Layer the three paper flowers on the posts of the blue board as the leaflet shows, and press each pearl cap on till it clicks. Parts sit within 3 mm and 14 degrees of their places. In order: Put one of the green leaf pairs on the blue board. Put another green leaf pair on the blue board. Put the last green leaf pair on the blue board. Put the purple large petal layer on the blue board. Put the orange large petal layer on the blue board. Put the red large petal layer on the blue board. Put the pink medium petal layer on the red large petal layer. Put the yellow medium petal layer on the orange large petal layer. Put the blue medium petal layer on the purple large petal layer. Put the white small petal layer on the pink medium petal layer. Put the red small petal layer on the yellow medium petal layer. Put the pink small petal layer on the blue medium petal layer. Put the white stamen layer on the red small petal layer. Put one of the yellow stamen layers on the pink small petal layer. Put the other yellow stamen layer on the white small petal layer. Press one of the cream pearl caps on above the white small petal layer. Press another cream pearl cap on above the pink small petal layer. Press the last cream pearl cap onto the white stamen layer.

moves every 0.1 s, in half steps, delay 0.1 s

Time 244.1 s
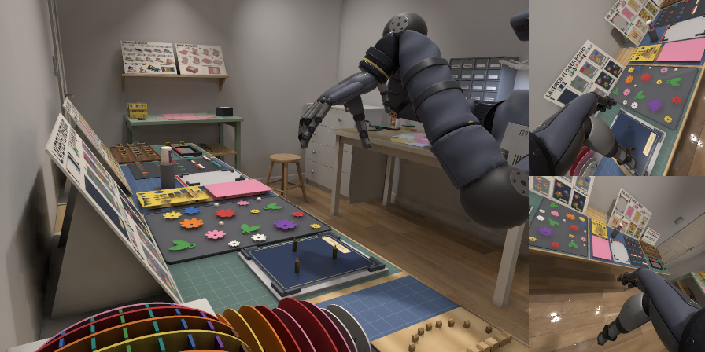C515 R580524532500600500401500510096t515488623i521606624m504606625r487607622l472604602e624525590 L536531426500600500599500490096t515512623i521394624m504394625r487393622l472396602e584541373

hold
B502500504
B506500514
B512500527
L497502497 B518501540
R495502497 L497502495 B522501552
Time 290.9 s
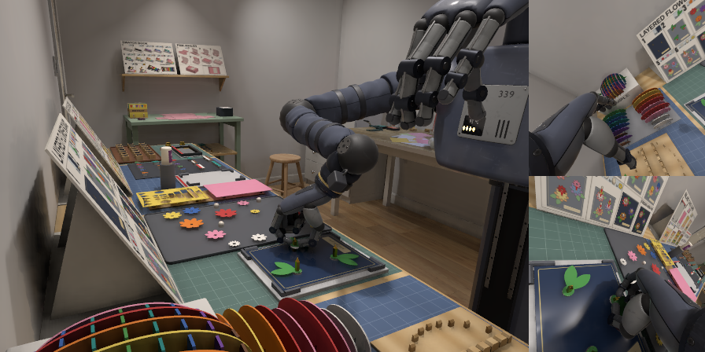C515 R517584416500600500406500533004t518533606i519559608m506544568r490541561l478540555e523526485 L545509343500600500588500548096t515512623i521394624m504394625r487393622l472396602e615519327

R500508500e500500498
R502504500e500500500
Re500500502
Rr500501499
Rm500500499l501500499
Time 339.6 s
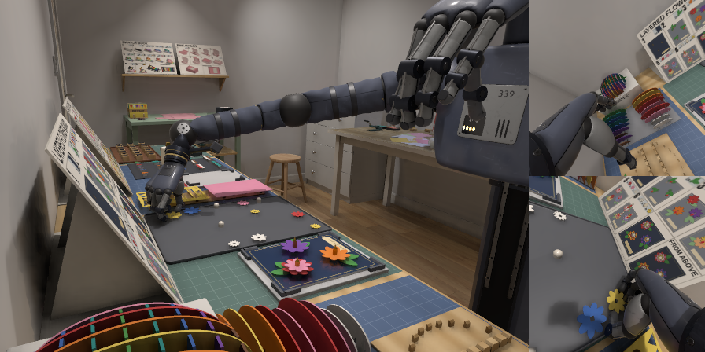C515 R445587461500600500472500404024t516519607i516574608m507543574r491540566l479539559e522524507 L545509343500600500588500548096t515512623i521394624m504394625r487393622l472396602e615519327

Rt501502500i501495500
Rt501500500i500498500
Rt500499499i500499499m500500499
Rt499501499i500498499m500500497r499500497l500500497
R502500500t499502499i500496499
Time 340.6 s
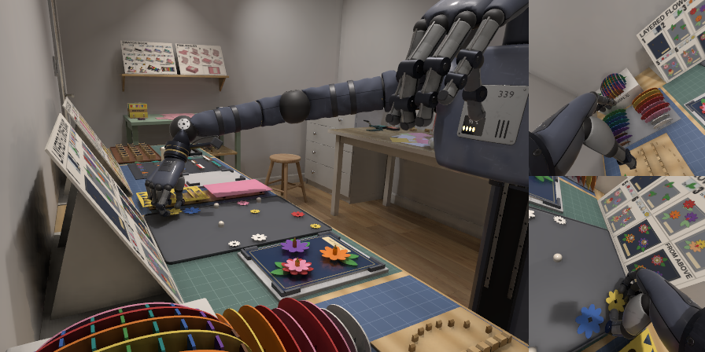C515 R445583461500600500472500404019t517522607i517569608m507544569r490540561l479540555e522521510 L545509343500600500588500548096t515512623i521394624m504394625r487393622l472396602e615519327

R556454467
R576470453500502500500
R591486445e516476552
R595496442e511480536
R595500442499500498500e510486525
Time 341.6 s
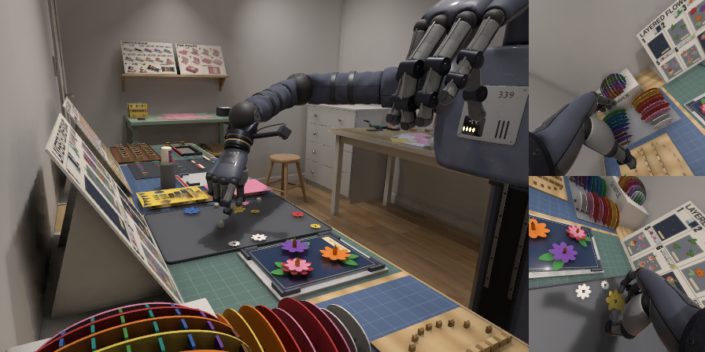C515 R490573434500600500471500404018t517523607i517569608m507544566r490541559l479541554e526510529 L545509343500600500588500548096t515512623i521394624m504394625r487393622l472396602e615519327

R595500444
R593500443e486492465
R593500443499502498500
R593500443
R591502443
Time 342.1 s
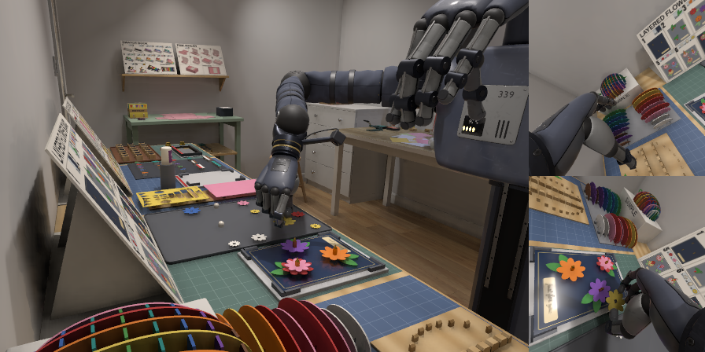C515 R514573420500600500469500405018t517523607i517569608m507544566r490541559l479541554e523509522 L545509343500600500588500548096t515512623i521394624m504394625r487393622l472396602e615519327

R581504451
R566506461
R544510474
R524512486
R510510494
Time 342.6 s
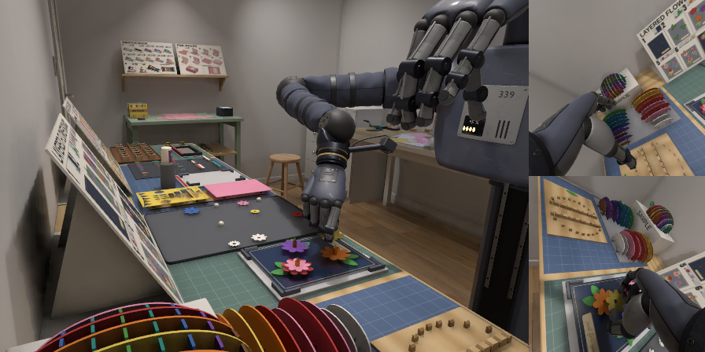C515 R534575408500600500469500405018t517523607i517569608m507544566r490541559l479541554e520513508 L545509343500600500588500548096t515512623i521394624m504394625r487393622l472396602e615519327

R504506499
hold
hold
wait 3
R498500500
R496500499
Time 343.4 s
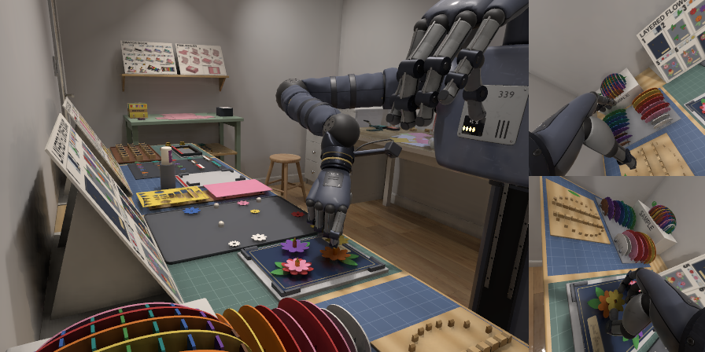C515 R535576407500600500469500405018t517523607i517569608m507544566r490541559l479541554e520514507 L545509343500600500588500548096t515512623i521394624m504394625r487393622l472396602e615519327

R498502500
R500506500
R500510500502500500500
R500512500e499498498
R500512500
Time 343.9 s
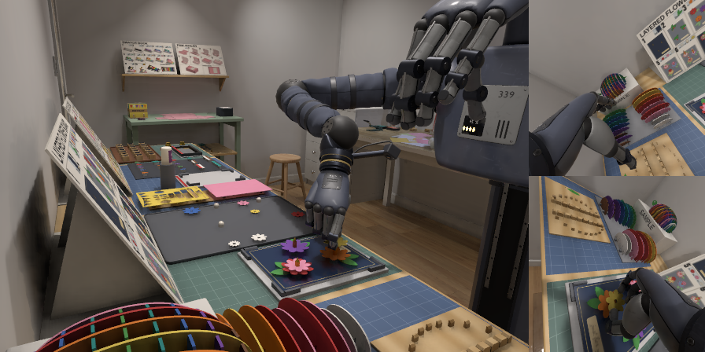C515 R535577407500600500469500405018t517523607i517569608m507544566r490541559l479541554e520515507 L545509343500600500588500548096t515512623i521394624m504394625r487393622l472396602e615519327

R500510500
R501512502
R500512502
R500510500
R500510500
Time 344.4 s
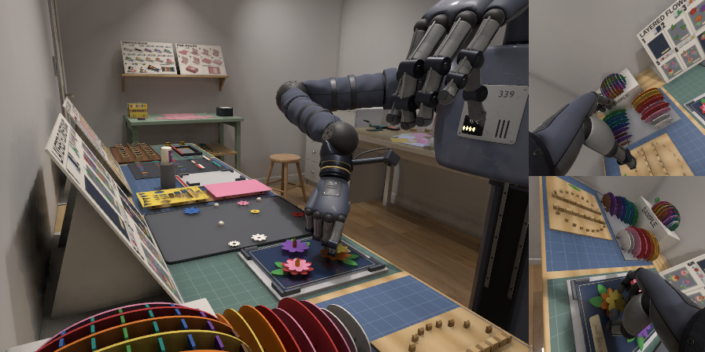C515 R535581407500600500469500405018t517523607i517569608m507544566r490541559l479541554e520516506 L545509343500600500588500548096t515512623i521394624m504394625r487393622l472396602e615519327

hold
hold
Ri500495499m500501500
Rt500502499i500497499m500500501l501499501
Rt499499499i500501499m500500504r500500502l501499502
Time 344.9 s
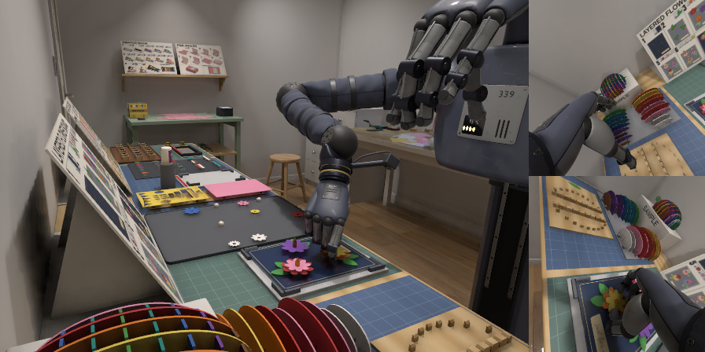C515 R535582407500600501469500405018t517523607i517569608m507544566r490541559l479541554e521517506 L545509343500600500588500548096t515512623i521394624m504394625r487393622l472396602e615519327

Rt499495500i499506499m500500506r500499505l500500503
Rt499494501i499508500m500500506r500499503l500500503
Rt499495500i499507500r500500502l500500503
Rr500500502
Ri500501500
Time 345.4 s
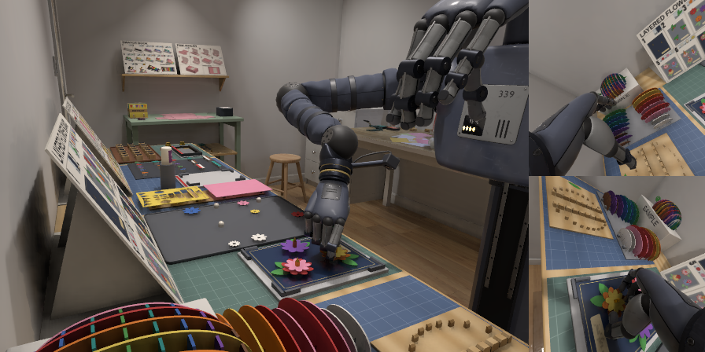C515 R535582407500600501469500405028t516517607i516577607m507544574r490540563l479540558e521517506 L545509343500600500588500548096t515512623i521394624m504394625r487393622l472396602e615519327

Rr500500502l500499501
R500494500
R500482500
R492470506500504500500
R479462517500510500500l500500501
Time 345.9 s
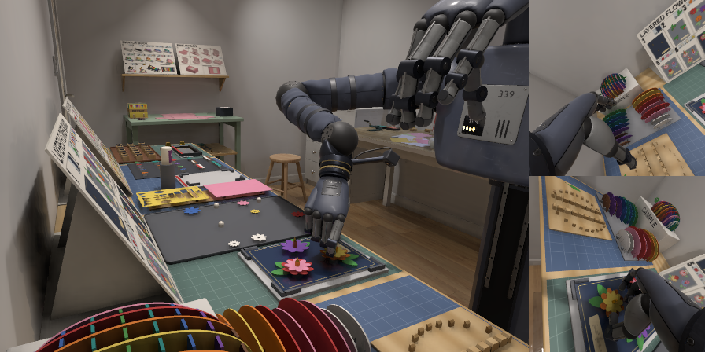C515 R534578408500600500468500405029t516517607i516577608m507544574r490540566l478539559e520515507 L545509343500600500588500548096t515512623i521394624m504394625r487393622l472396602e615519327

R460468533500514500500
R440478549500516500500e510482558
R427490560500518500500e514482566
R421496564500520500500e518488560
R421500566500520500500e520492559
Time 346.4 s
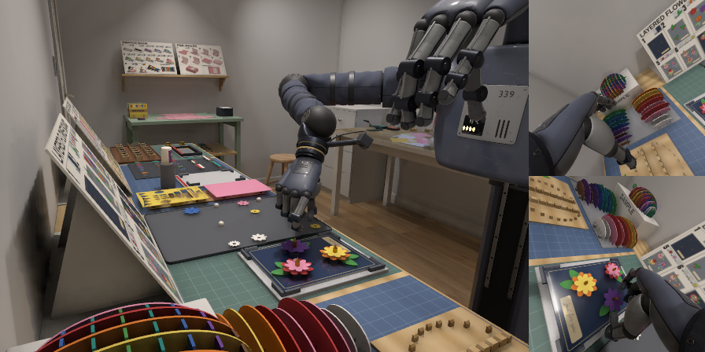C515 R519573419500600500455500411029t516517607i516577608m507544574r490540566l478539560e522511518 L545509343500600500588500548096t515512623i521394624m504394625r487393622l472396602e615519327

R419500566500520500500
R420500564500520500500
R420498564500522500500
R420500564500522500500
R421500564502520500500
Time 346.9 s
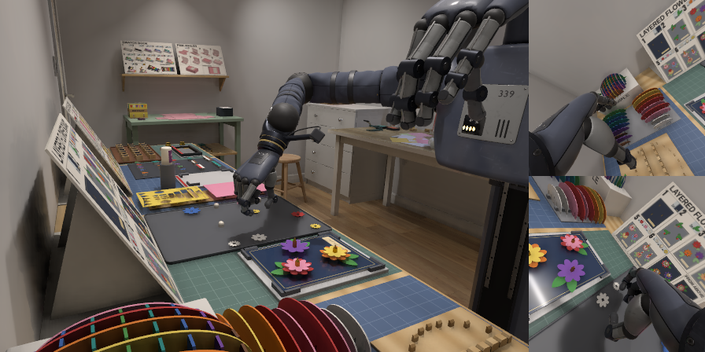C515 R497573437500600500438500422028t516517607i516577608m507544574r490540566l478539560e528510533 L545509343500600500588500548096t515512623i521394624m504394625r487393622l472396602e615519327

R421500566502520500500e514492526
R419500566500520502500e512494519
R420498564500520502500e509498515
R420500564500522500500e506496510
R420502564500522500500
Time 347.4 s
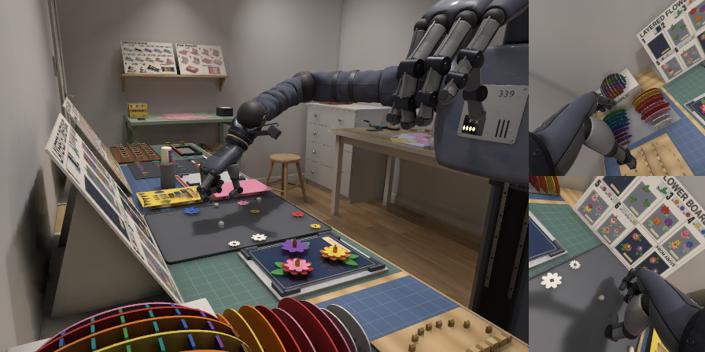C515 R474573455500600500424500435028t516517607i516577608m507544574r490540566l478539560e531509539 L545509343500600500588500548096t515512623i521394624m504394625r487393622l472396602e615519327

R421506564502520500500
R432520557502518500500
R448534542500516502500
R468536527500512502500
R487530511501508502500
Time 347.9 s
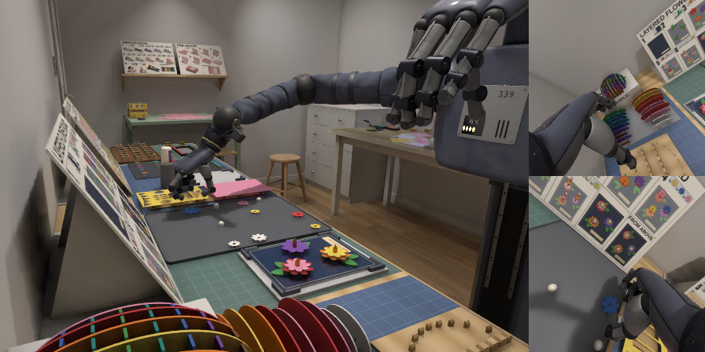C515 R456579469501600500414500449028t516517607i516577608m507544574r490540566l478539560e531510538 L545509343500600500588500548096t515512623i521394624m504394625r487393622l472396602e615519327

R495518503
R500508500500502500500
R500502500
hold
hold
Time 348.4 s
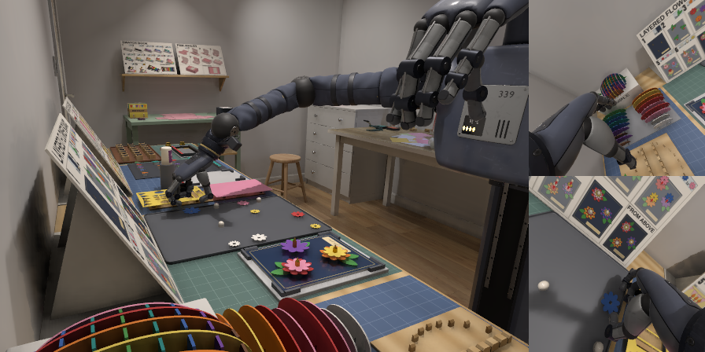C515 R455582470500600500412500452028t516517607i516577608m507544574r490540566l478539560e530512537 L545509343500600500588500548096t515512623i521394624m504394625r487393622l472396602e615519327

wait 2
R502508499
R502516499
R500520498
R500518500
R500512500
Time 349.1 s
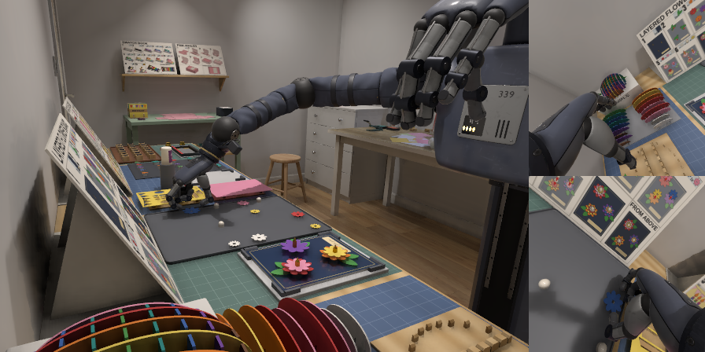C515 R455586470500600500412500452028t516517607i516577608m507544574r490540566l478539560e530514536 L545509343500600500588500548096t515512623i521394624m504394625r487393622l472396602e615519327

R500508500
hold
hold
Rt501504500i500496500
Rt501505500i500495500
